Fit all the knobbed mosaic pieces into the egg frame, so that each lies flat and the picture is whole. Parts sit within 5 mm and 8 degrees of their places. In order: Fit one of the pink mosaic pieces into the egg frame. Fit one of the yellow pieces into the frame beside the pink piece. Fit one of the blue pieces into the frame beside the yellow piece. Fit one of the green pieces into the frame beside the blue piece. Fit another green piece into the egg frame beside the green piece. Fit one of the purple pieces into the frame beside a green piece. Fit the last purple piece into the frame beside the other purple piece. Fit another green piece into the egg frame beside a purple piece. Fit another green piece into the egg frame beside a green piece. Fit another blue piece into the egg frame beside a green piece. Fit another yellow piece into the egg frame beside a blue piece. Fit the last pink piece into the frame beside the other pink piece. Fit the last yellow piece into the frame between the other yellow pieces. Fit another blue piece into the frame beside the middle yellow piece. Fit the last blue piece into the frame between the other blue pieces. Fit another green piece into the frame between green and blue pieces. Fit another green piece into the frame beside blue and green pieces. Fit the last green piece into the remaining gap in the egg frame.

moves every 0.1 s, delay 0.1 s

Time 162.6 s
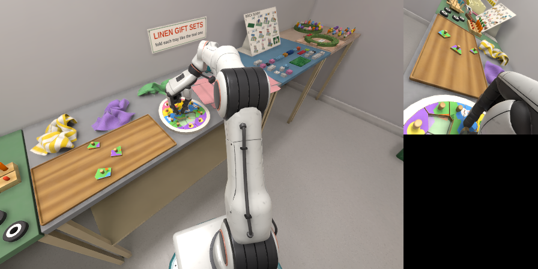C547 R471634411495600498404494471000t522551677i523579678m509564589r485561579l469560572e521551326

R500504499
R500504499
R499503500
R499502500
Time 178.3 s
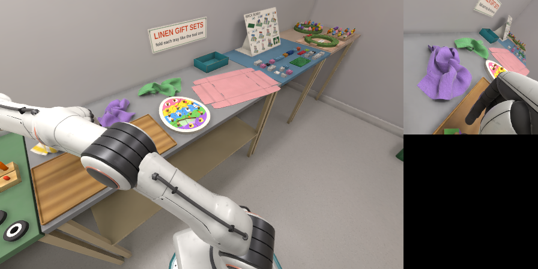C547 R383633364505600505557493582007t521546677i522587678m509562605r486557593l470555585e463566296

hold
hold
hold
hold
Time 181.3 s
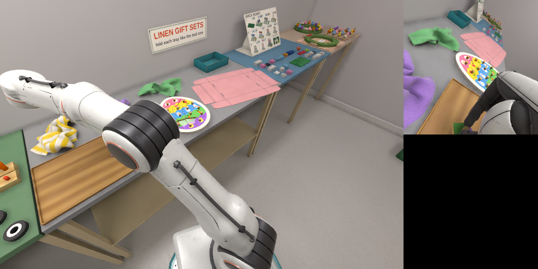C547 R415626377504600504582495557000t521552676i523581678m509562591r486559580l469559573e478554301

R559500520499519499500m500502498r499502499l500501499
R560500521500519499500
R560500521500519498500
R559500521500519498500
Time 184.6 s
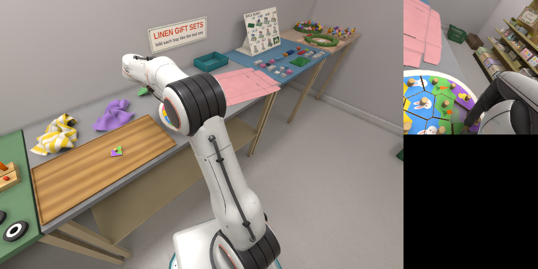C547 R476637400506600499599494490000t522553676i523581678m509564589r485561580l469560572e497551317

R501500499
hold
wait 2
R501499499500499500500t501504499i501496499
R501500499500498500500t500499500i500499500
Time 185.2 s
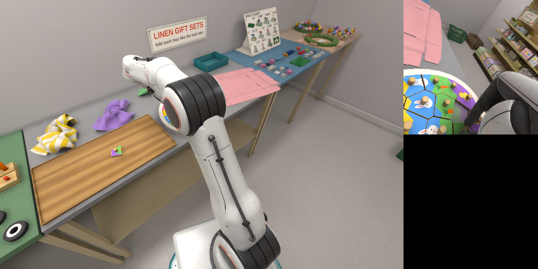C547 R476637400506600499599494490000t522553676i523581678m509564589r485561580l469560572e497551316

Ri500501500
Rt500499500i500502500
Rt500499500i499503500
Rt500498500i499503500
Rt500497500i499503500
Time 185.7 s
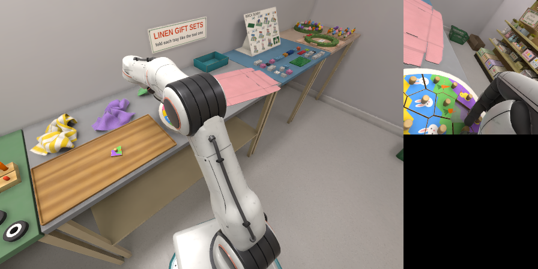C547 R476637400506600499599494492003t522550676i522584678m509564589r485561580l469560572e497551316

R501498500m500500503r500499502l500499502
R501495500t500498500m500498509r500499505l501497507
R501491499m500499506r500498505l501498505
R500486498m499498509r500498509l501498507
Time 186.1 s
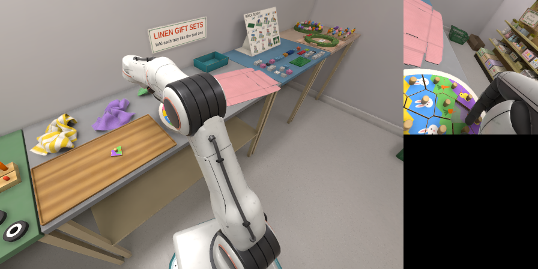C547 R476636400506600499599493492006t522547676i522587678m510563595r486560583l469557577e497550316

R497483497500499500500m499501505r500499505l501499506
R489484492500495500500m499502505r500501505
R479488485500492500500m500500503r500500503
R467493477500487500500m500500503l501500502
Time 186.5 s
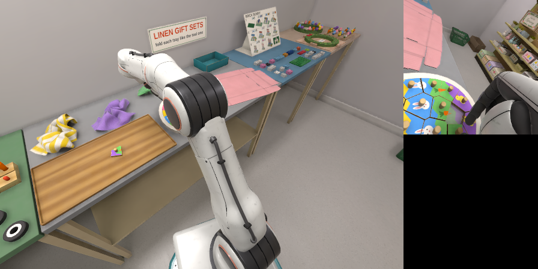C547 R472630398506600500600494497007t522547676i522587678m509564601r486559590l469556583e497548312

R460498472500484500500r500499502
R455499469500483500500m500499502r500499502
R453500467500482501500
R453499467500482501500
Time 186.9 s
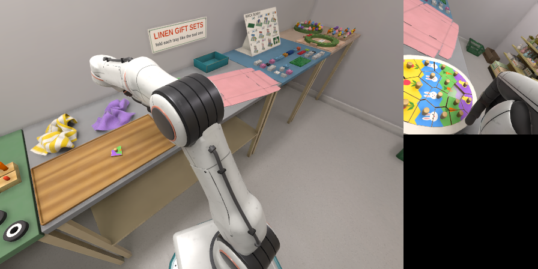C547 R454629385507600501598493521006t522547676i522586678m509562605r486557593l470556585e493546303

R454498468500482501500
R453499467500481501500
R453499468500482501500
R454500468499482501500
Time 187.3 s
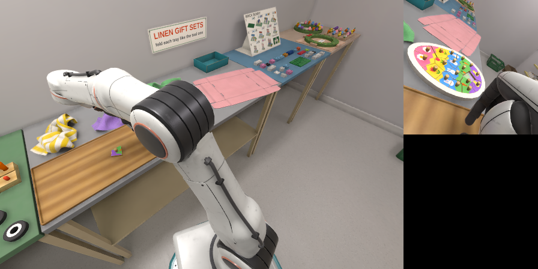C547 R433629371506600503588493547006t522547676i522586678m509562605r486557594l470556585e489545295

R454501469499482501500
R461505473500484501500
R469508478500487501500
R481508487499492502500
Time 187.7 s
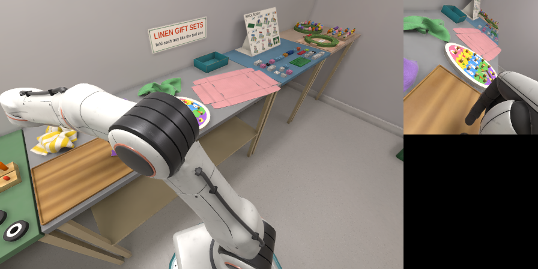C547 R415631359506600505573492567006t522547676i522586678m509562605r486557594l470556585e483547290

R490507494499496502500
R498503499
hold
hold
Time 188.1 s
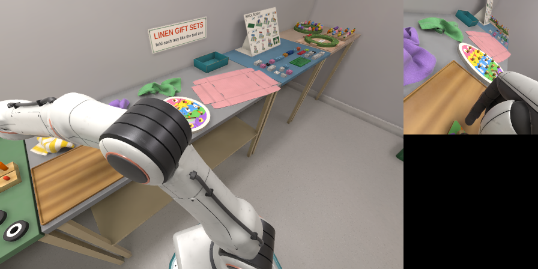C547 R410633356505600504570494571006t522547676i522586678m509562605r486557594l470556585e483547290

hold
R501500499
hold
R501500499
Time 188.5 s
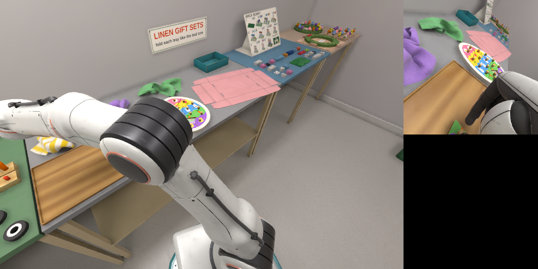C547 R410633356504600504570494571006t522547676i522586678m509562605r486557594l470556585e483547290

R502502500
R502506500
R501509500
R501509500t500503500i501495500
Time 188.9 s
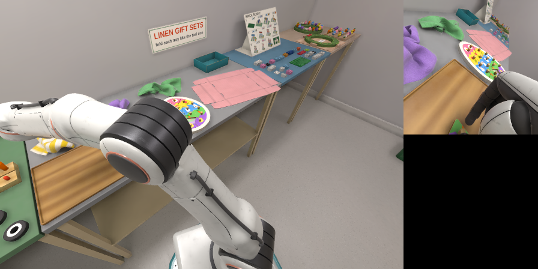C547 R410636356504600504570494571006t522547676i522586678m509562605r486557594l470556585e482547290

R501506500
R501503499t500503500i501495500
R501501499t499503500i500495500
Ri500497500
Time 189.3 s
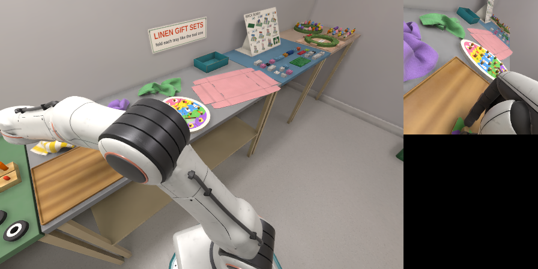C547 R411638356504600504570494571000t522550676i523581679m509562605r486557594l470556585e482548290

Rt500501500i500497499
Rt501504498i501494497m500500498r500500498l500500498
Rt501508497i501491496m500500495r500500496l501500496
R501496500t501509497r500500496
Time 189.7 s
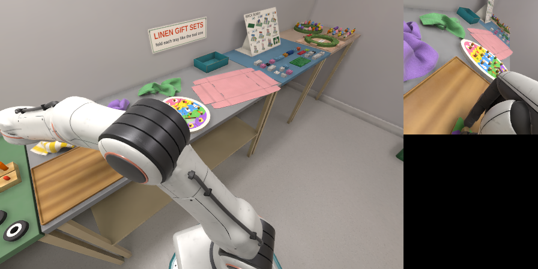C547 R411638356504600504570494571000t522550676i523579678m509562603r486557592l470556583e482548290

R501490500m500500495r500500496l501501496
R503483501500499500500m500500496r500500496l501501496
R506477502500498500500m500500496r500501496
R512476506500495500500m500500496r500501496l500501497
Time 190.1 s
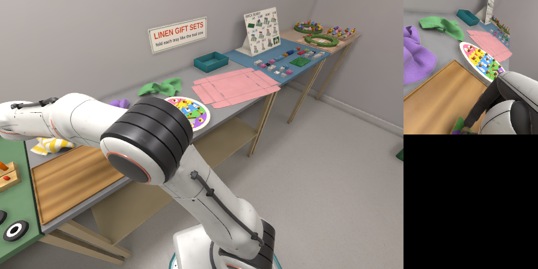C547 R411632356504600504569494572000t522550676i523579677m509562597r486557586l470557578e484546289

R522480512500490500500m500500496r500501496l500501497
R533487520500485500500m500500496r500501496l500501497
R542494525501481500500m500500496r499501496l500501497
R547498528501479500500m500500496l500501497
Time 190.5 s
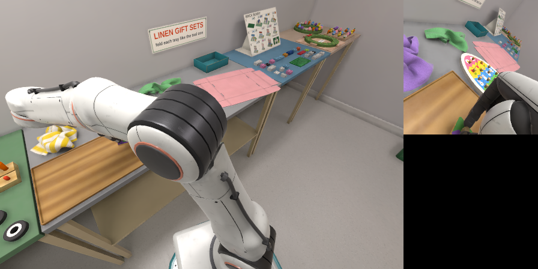C547 R424626365503600505552494585000t522550676i523579677m509563593r486558582l470558574e500538286

R549499528501478500500m500501497r499502498
R548499528501477500500
R550499529501477500500
R548499528501478500500
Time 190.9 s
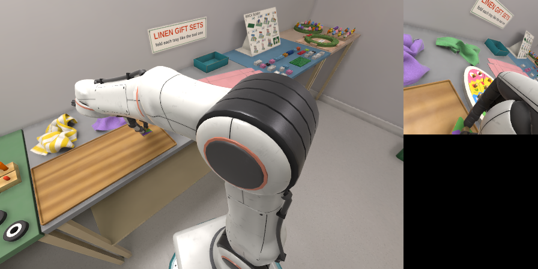C547 R444627378501600505519495598000t522550676i523579677m509564590r486560580l469559572e519533279

R548499528501478500500
R546499527501479500500
R543499525501481500500
R536499522501484500500
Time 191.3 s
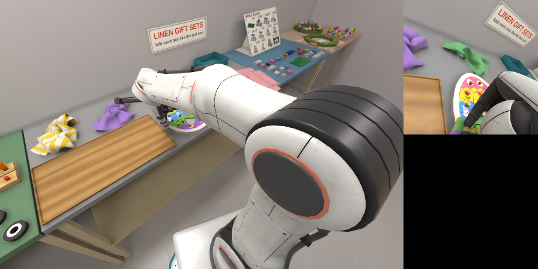C547 R463627389500600504487496599000t522550676i523579677m509564590r485560580l469559572e528532273

R532498520502486500500
R528499517502488500500
R524499514501490500500
R524500514500490500500
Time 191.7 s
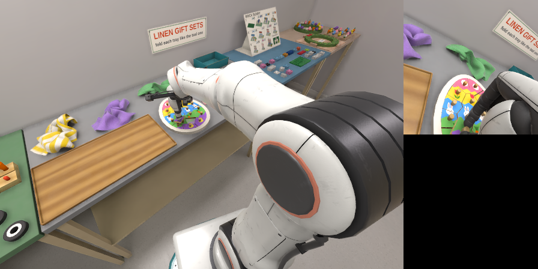C547 R474627397498600505469494595000t522550676i523579677m509564590r485560580l469559572e528532273

R523499513500490500500
R521501512501491500500
R518505511501492500500
R513509508500494500500
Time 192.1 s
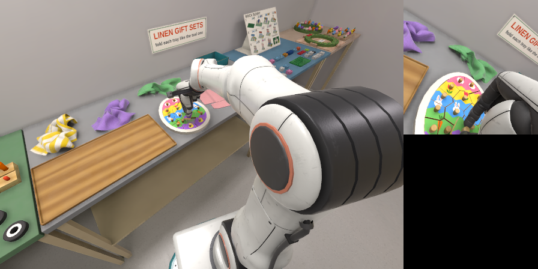C547 R483628403497600505455494589000t522550676i523579677m509564590r485560580l469559572e527532277

R508513504500496500500
R504514501
R501511500
R500506499
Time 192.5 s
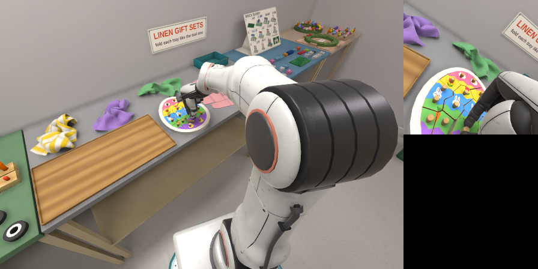C547 R485633405497600505452494588000t522550676i523579677m509564590r485560580l469559572e527532280

hold
R501500499
hold
hold
R500500500
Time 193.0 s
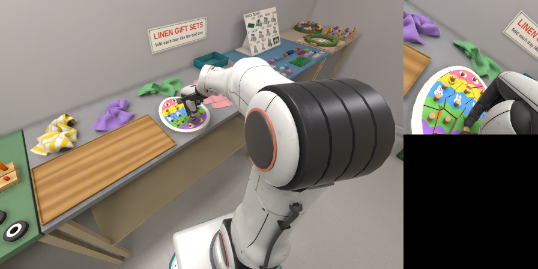C547 R485634404497600505452494588000t522550676i523579677m509564590r485560580l469559572e527532280

R500501500
R500503500
R500504499
R500504499
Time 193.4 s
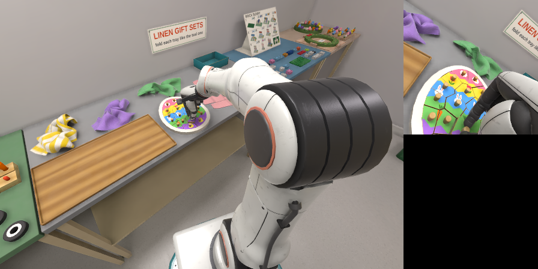C547 R485635404497600505452494588000t522550676i523579677m509564590r485560580l469559572e527533281

R501503500
R501502500
R500501499
R500501499
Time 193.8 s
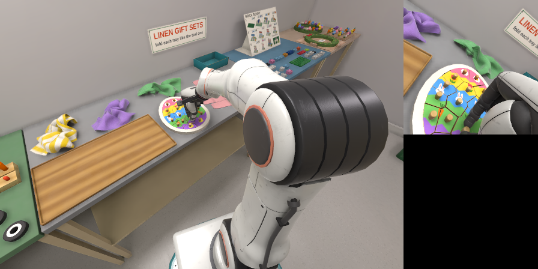C547 R485637405497600505452494588000t522550676i523579677m509564590r485560580l469559572e527533282

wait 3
Rt501505499i501497499
R501500499t500501500i500499500
Rt500499500i500501500
Rt500498500i500501500
